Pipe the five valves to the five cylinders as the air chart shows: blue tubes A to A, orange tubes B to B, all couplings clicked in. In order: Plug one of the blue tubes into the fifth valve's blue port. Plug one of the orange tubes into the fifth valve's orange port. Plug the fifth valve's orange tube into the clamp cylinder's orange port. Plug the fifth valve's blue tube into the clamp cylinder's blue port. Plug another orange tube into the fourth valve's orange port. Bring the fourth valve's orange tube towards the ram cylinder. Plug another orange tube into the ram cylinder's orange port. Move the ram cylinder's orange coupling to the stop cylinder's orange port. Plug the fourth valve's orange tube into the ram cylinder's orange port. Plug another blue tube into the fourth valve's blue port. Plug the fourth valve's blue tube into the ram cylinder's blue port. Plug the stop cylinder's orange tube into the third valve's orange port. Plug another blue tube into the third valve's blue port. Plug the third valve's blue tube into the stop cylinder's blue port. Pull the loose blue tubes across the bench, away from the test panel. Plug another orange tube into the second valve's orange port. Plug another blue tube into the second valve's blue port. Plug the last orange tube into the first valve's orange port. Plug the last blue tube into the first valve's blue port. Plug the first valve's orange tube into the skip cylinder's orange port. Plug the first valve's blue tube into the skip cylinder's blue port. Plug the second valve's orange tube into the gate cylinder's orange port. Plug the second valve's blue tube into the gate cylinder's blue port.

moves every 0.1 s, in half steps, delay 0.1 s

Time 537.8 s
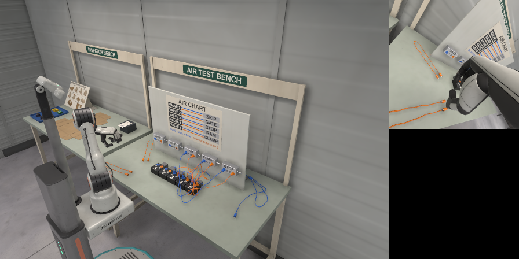C528 R348752679528596496587476542013t524542654i525591657m509562605r486557593l470556584e344651582

R509508495504466501500
R511508496504464501500
R509510495503464503500
R511510493502464501500
R511508493502464501500
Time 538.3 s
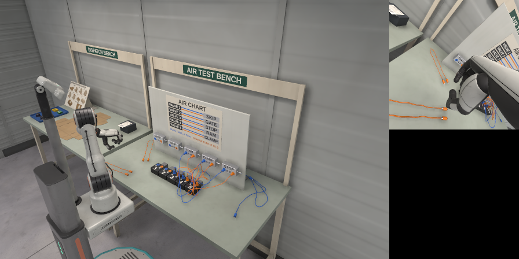C528 R350755679527596506569476568014t524542654i525591657m509562605r486557593l470556584e350646571

R509508495502464501500
R512510494500462500500
R512512494499462502500
R512510494499464502500
R511510493500464500500
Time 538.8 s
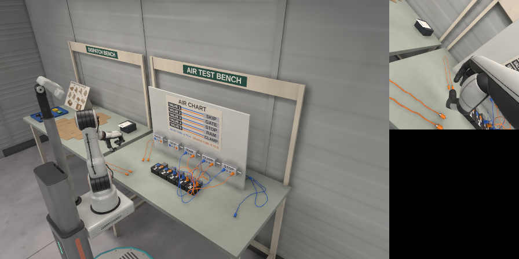C528 R352758679524596514542477588014t524542654i525591657m509562605r486557593l470556584e357644560

R511510493498464499500
R512512494497464500500
R513512497496464499500
R512510494497464497500
R512510494497464497500
